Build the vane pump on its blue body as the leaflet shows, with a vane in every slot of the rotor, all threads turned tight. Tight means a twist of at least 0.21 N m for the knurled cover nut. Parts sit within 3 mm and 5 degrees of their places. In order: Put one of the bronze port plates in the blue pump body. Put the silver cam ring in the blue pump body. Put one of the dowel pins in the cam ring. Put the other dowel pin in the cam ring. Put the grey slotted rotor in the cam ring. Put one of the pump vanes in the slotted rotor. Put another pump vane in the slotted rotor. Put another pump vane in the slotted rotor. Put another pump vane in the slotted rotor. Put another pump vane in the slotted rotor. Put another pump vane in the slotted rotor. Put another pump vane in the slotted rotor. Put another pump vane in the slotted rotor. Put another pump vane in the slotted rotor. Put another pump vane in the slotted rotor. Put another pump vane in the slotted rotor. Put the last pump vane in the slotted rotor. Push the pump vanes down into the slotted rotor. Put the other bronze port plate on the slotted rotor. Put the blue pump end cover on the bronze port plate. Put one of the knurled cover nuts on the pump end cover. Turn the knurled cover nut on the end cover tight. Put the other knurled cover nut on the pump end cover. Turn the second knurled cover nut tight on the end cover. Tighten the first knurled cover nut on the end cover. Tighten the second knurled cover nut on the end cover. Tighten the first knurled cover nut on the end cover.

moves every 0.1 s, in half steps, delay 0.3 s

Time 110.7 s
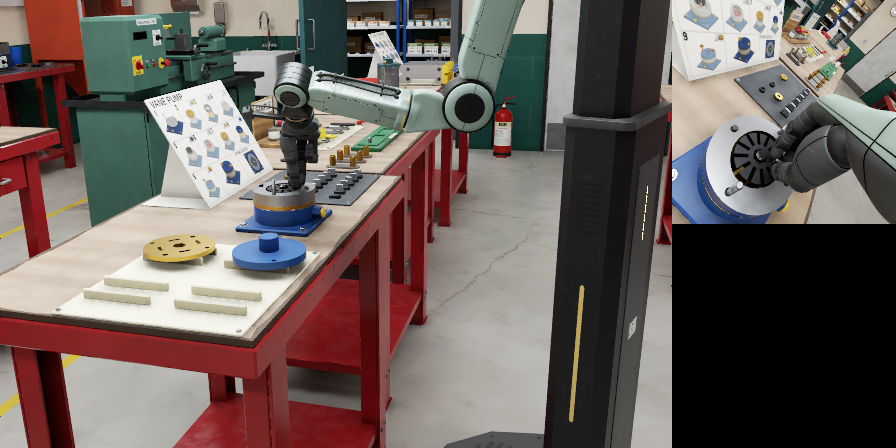C518 R481602646500600505505495600003t519543649i531564650m508566650r486551567e568557609

R501460506i500511500m500510500r500497508
R501454522500504500500r500499507
R503454542500506500500t500499500r500500505
R505464569500508498500t500501500r500500504
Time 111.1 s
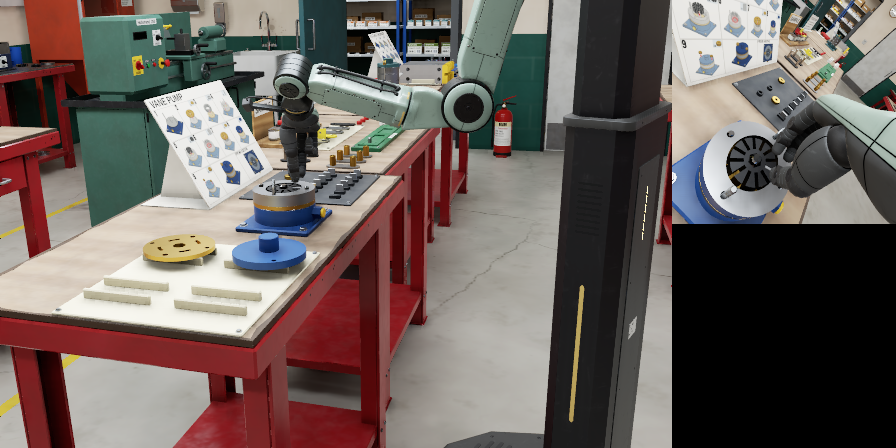C518 R481598646500600505505495600016t519537649i531572650m508573650r487550570e568557609

R504478591500512500500
R505502603502514500500
R507528605502514500500
R506548601502514500500
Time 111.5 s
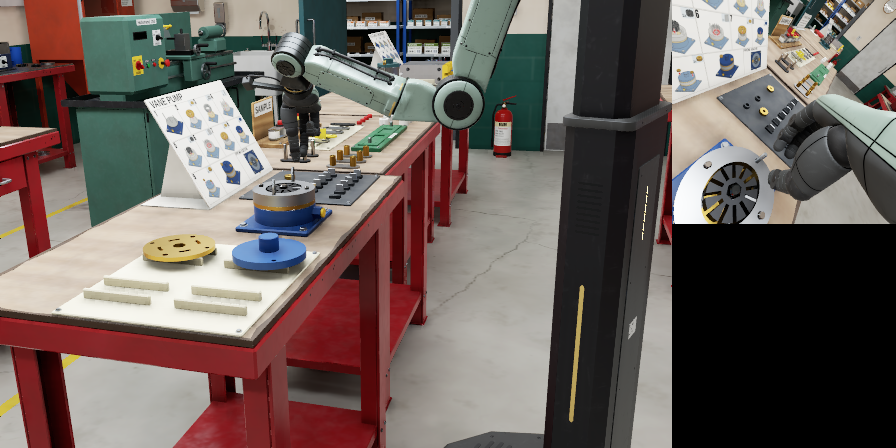C518 R481587658501600504511496599026t519533648i531579650m508579650r487548579e564556612

R505562597502514500500
R505570585502512502500
R505574571502510502500
R503566552502506502500
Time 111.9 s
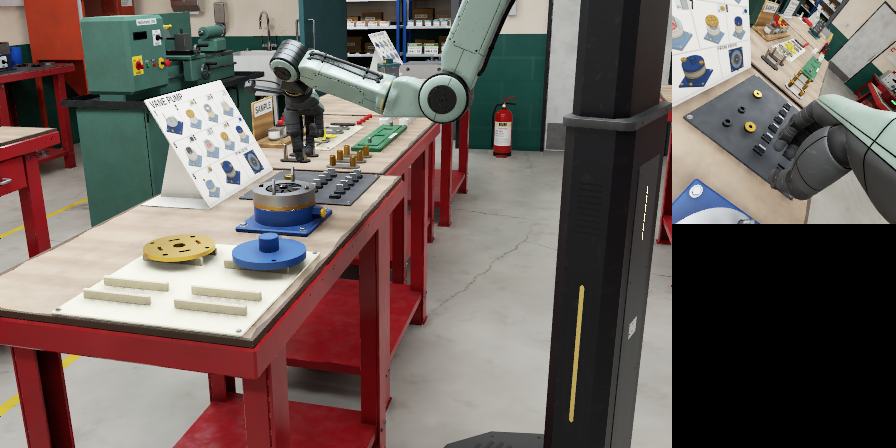C518 R482593678502600504520496598026t519534648i531579650m509579650r487548580e560554619

R502552534502504502500
R502534516
R500522502
hold
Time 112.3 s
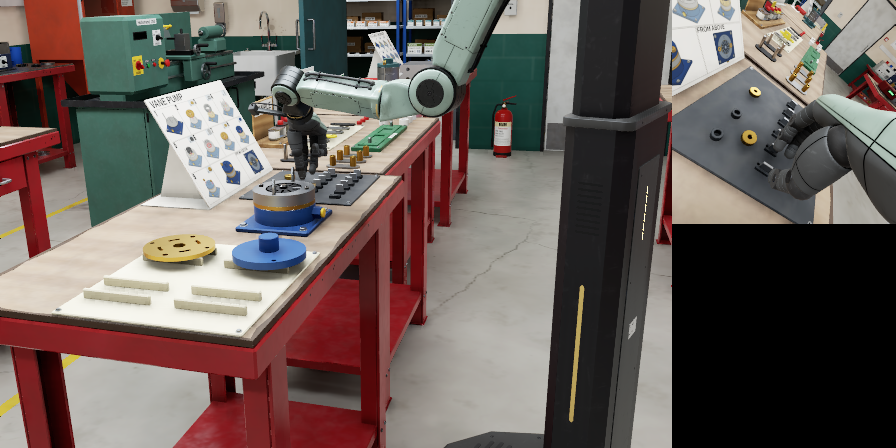C518 R483609695502600504528496596026t519534648i531579650m509579650r487548580e556552625

hold
R500500500
hold
Rt500501500i500497500m500498500
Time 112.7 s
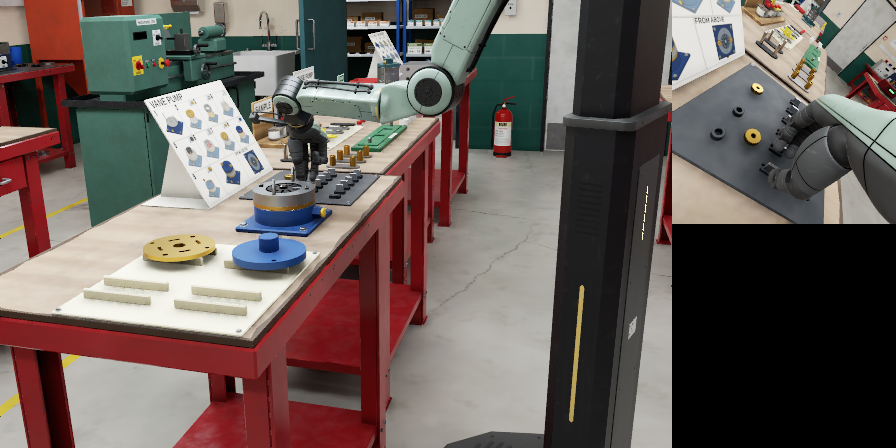C518 R483613696501600505528495596026t519534648i531579650m508579650r487548580e555551626

R502504500t500504500i500494500m500495500
R502508500500502500500t500504500i500494500
R502512500t500504500i500494499m500495500
R502516502t500504500i500494499m500495500
R502518500i500494500m500495500
R500518500t500504500m500495500
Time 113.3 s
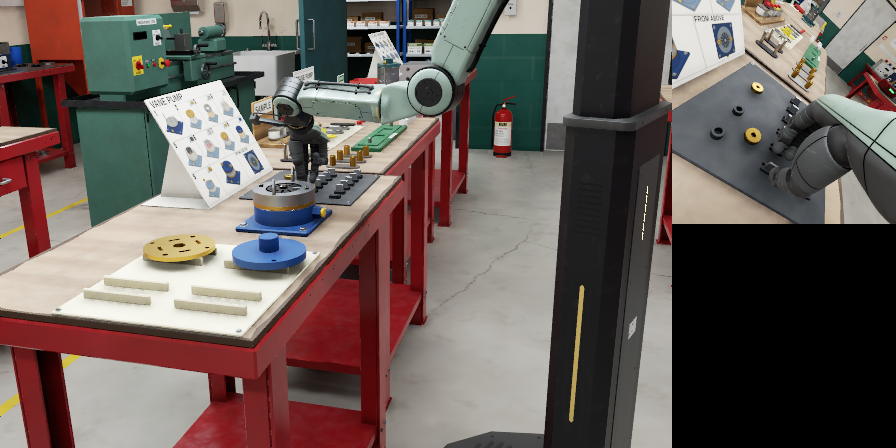C518 R483614696501600505529495596018t519537648i531574650m508575650r487548580e555551626

R500512500t500504500i500495500m500495500
R500508500t500504500i500495500m500495500
Rt500504500m500495500
Rt500501500i499499500m500499500
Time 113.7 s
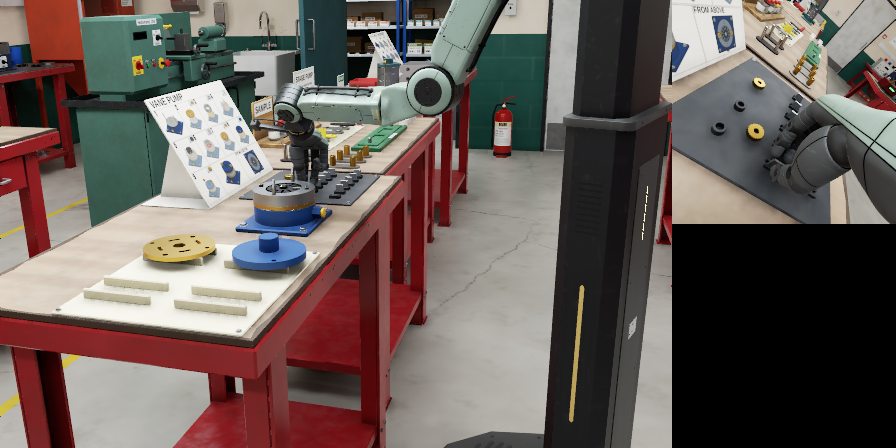C518 R484617696501600505529495596009t519540648i531568650m508570650r487548580e555551626

Rt501505498i499497498m499499498r500500499
Rt501510496i498495497m499497497r500500496
Rt501512496i498494497m499495497
Rt501510497r500500496
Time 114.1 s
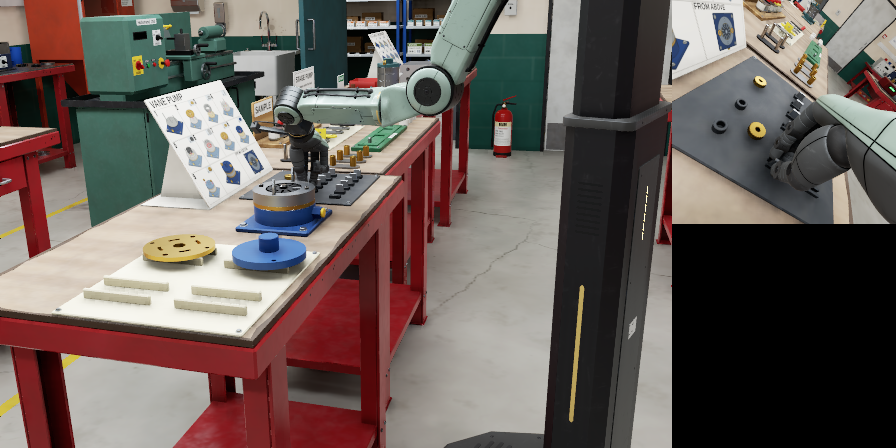C518 R484619696501600505529495595002t519543649i531564651m509565650r487548580e555551626

Rr500500497
R500496500r500500497
R500492500r500501497
R500486498
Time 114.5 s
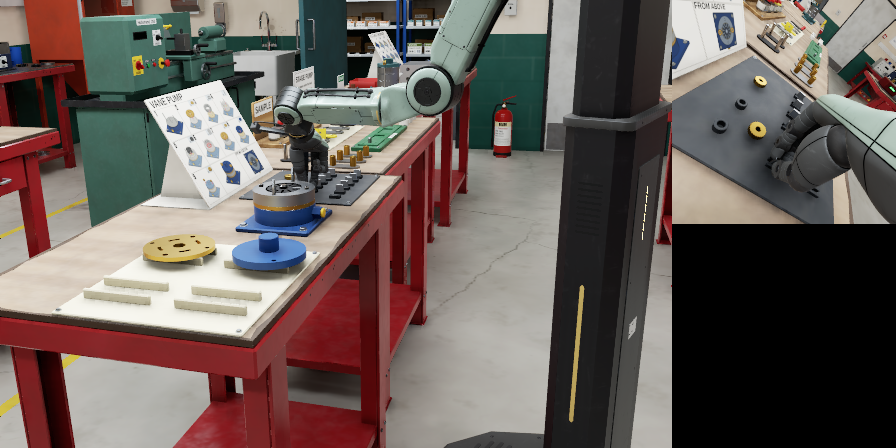C518 R484619696501600505529495596000t519545648i530564650m508565649r487548575e555551626

R499478494r500501497
R493462479500498498500
R485446460500494498500r500501497
R478434439500492500500
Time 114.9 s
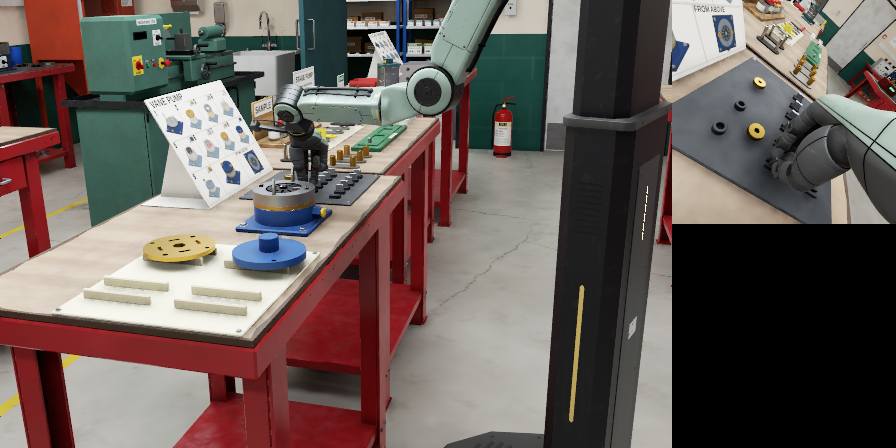C518 R484618696501600505529495596000t519545648i530564650m508565649r487549572e555551626

R472426422500490500500
R468422413500488500500r500502499
R465426407498486498500
R464442403498486498500
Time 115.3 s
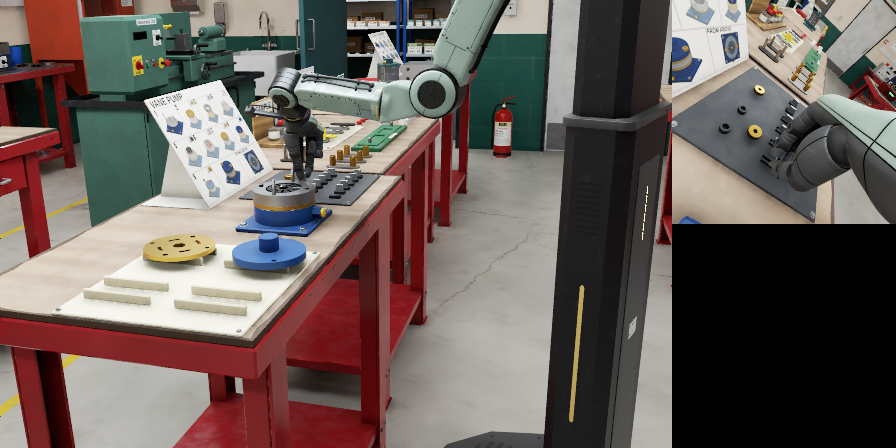C518 R481606687501600505526495597000t519545648i530564650m508565649r486550568e556552622

R463462400498486498500
R464492403498486498500
R466516413498488500500
R476534436498492500500
